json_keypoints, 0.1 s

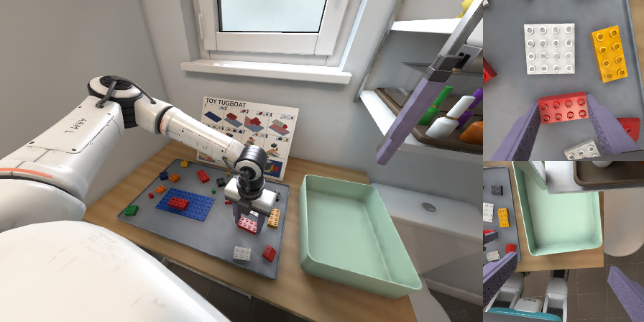R 426 -112 359, 0 0 -100, 0 -100 0, 128. L 381 164 24, 0 0 -100, 10 -100 0, 62. Base. Head 31 40. Camera 143 44 512, 65 40 -64, 52 -85 0
{"right": {"points": [426.4, -111.9, 478.6, 426.3, -37.8, 358.6, 426.3, -185.8, 358.5]}, "left": {"points": [380.7, 164.1, 144.2, 384.7, 123.0, 24.2, 376.5, 205.1, 24.2]}, "base": [0.0, 0.0, 0.000], "head": [0.549, 0.699]}

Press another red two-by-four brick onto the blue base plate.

{"right": {"points": [426.3, -111.8, 478.6, 426.3, -37.7, 358.6, 426.2, -185.7, 358.6]}, "left": {"points": [377.6, 188.4, 158.2, 381.5, 153.4, 38.2, 373.8, 223.4, 38.2]}}
